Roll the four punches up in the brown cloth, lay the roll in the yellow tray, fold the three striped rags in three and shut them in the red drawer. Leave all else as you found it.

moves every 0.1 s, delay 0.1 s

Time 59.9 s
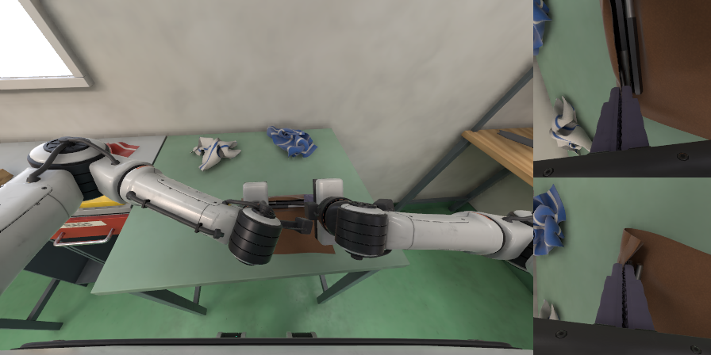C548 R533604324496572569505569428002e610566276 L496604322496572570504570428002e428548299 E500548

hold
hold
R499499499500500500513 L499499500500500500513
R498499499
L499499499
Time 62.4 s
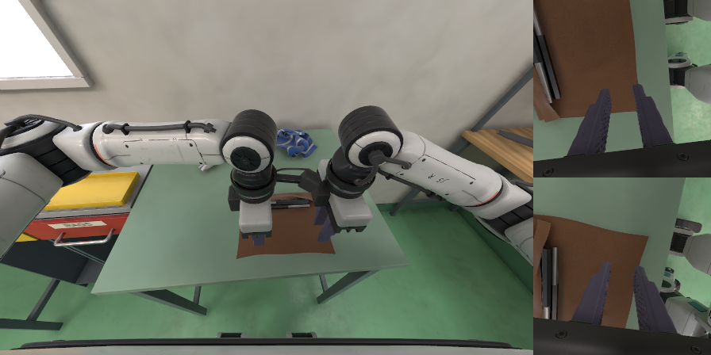C548 R535598297500600500506500400030e604559285 L498598294500600500506500400030e423540299 E500548

R508499519e510484500 L491498518
R514497536500500500488e515468501 L484497534500500500488
R509497546e508465505 L486498545
R500499548e496470510 L492499548
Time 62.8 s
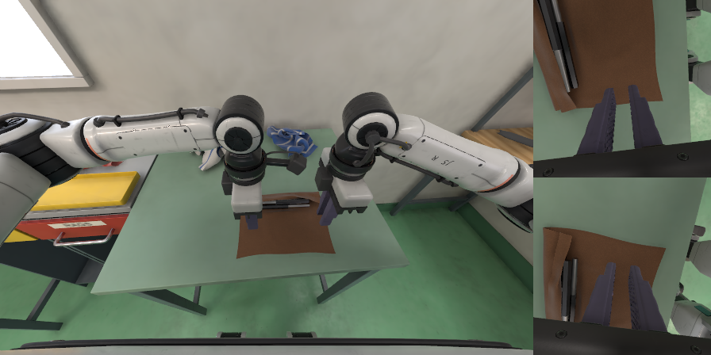C548 R539598310500600499506499400018e607548286 L493597307500600499506499400018e419539298 E500548

R497501540e491481510 L496501540
R497502530501500500496 L497502530501500500496
R497502526 L498502526
R497502526 L498503526
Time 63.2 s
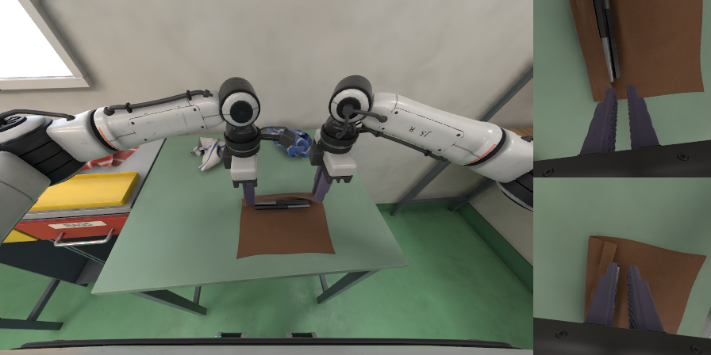C548 R537598325500600499506499400014e603544291 L492598322500600499506499400014e420539298 E500548

R497505530 L498506530
R497507531 L497507531
R498505520 L498505520
R500502507
